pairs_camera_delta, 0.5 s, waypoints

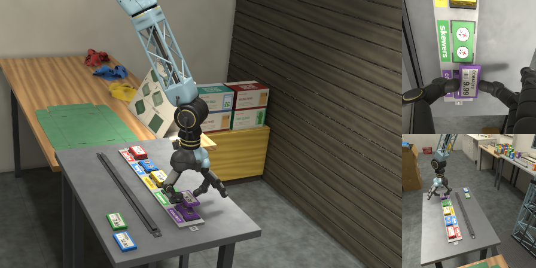R -40 194 1564, -5 91 42, 90 -15 42, 34, tips 0 -30 158, 30 111 168, 0 27 160, -30 111 168. Camera 846, 10 -91 -39

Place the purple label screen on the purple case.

position x=+2 y=+18 z=-26 rotation rx=+0.0 ry=-0.8 rz=-0.3 grip=-15 thumb thumb_x=+0 thumb_y=+1 thumb_z=-1 index index_x=+0 index_y=+0 index_z=-1 middle middle_x=+0 middle_y=-3 middle_z=-1 ring ring_x=+0 ring_y=+0 ring_z=+0
